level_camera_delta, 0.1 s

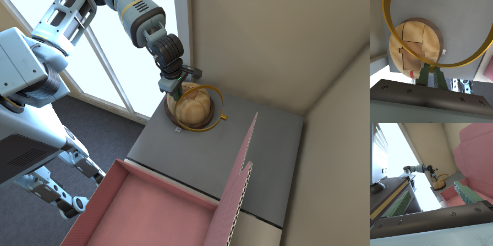R -501 272 -129, 64 7 77, 74 21 -64, 110. L -63 582 455, 5 100 -2, -51 1 -86, 14. Base. Camera 1596, -6 86 50, 100 6 0

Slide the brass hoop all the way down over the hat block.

R500501500500500500500 L486498493499477499487 B500500500
